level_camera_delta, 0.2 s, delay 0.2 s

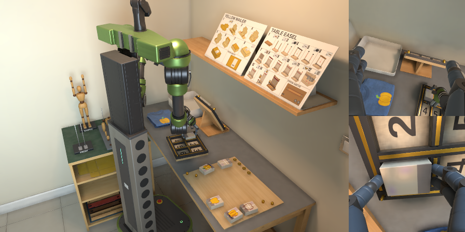R 73 1214 1808, -2 100 2, -96 -1 -27, 75, tips 0 -47 146, 12 45 146, -12 46 147. L -53 752 2037, 74 55 38, 52 -11 -85, 126, tips 0 75 145, 12 -74 147, -12 -74 147. Base. Camera 1268, -2 50 87, 100 3 0

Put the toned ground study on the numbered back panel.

R500503500500500500496t500501500i500498500m500499500 L500500500500500500500 B500500500
